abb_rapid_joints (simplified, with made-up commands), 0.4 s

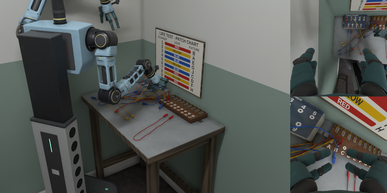R joints -13 2 17 122 -7 -78 82, 421 -405 124, 45 -34 -82, -19 -94 29, 30, tips 19 -23 109, 19 23 109, -19 23 109, -19 -23 109. L joints 155 -7 -126 80 -32 72 -64, 445 -61 500, 29 2 -96, -51 -84 -17, 112, tips 19 66 131, 19 -66 131, -19 -66 131, -19 66 131. Torso joints 793. Base. Camera -1132 -926 853, 84 34 -43, 37 -93 -2
T_ROB_R: MoveAbsJ [-13.2,2.3,16.8,122.1,-7.1,-77.8,82.0], v10, fine, tool0;
T_ROB_R: g_MoveTo 29.8;
T_ROB_R: Set_thumb [18.6,-23.0,109.1];
T_ROB_R: Set_index [18.6,23.0,109.1];
T_ROB_R: Set_middle [-18.6,22.7,109.1];
T_ROB_R: Set_ring [-18.6,-22.9,108.9];
T_ROB_L: MoveAbsJ [154.8,-6.6,-126.2,79.9,-31.7,71.6,-63.7], v10, fine, tool0;
T_ROB_L: g_MoveTo 111.7;
T_ROB_L: Set_thumb [18.5,66.1,131.1];
T_ROB_L: Set_index [18.6,-66.1,131.0];
T_ROB_L: Set_middle [-18.6,-66.1,131.0];
T_ROB_L: Set_ring [-18.6,66.1,131.0];
Set_torso [792.7];
Set_base [0.0,0.0,0.0];

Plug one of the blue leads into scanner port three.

T_ROB_R: MoveAbsJ [-8.1,1.0,26.7,110.7,8.2,-78.2,82.6], v150, fine, tool0;
T_ROB_R: Set_index [18.6,23.5,109.2];
T_ROB_R: Set_middle [-18.6,23.4,109.1];
T_ROB_R: Set_ring [-18.6,-23.3,108.5];
T_ROB_L: MoveAbsJ [154.9,-6.5,-126.2,80.1,-31.7,71.6,-63.7], v10, fine, tool0;
Set_base [0.0,0.1,0.0];
